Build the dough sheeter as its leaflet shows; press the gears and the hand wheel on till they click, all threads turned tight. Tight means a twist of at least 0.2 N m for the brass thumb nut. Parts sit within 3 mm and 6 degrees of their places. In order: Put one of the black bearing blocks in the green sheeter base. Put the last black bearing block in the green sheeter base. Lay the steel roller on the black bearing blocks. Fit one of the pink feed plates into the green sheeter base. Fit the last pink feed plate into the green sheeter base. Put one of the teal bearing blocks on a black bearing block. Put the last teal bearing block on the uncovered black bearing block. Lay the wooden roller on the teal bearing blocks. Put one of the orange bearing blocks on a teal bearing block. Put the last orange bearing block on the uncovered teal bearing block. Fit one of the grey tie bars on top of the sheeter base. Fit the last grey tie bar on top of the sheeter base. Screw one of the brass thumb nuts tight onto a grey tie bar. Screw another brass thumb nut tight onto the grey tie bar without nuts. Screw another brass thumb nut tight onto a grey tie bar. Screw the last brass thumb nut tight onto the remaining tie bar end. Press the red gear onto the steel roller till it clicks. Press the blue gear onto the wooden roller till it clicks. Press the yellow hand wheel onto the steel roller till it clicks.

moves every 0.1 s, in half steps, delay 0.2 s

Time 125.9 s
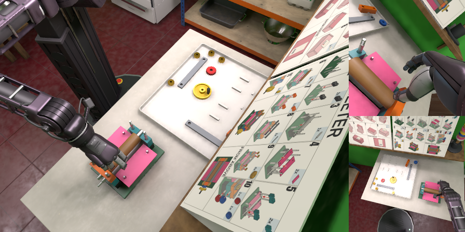C561 R458657309497600496589501455043t513511605i520564605m505568606r491534555l482533550e381597346

R595516541490462503500i500498500
R594516539490462503500t500506499i499494500m500494499r500500499l501500499
R594516539489460501500t500503499i500499500m500498499r500500501l501500500
R595516541488460499500t500501500m500501500
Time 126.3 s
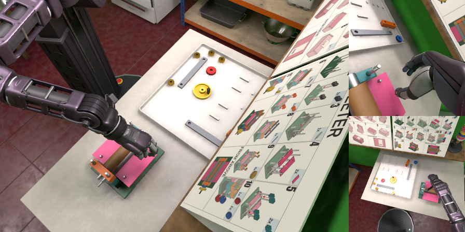C561 R480661317497599486599501484033t513515605i520561605m505562605r491534555l482533550e396598340

R594516539488460499500m500502500
R594516539490460498500
R592516538490462498500e590502492
R593516540489462496500e592502498
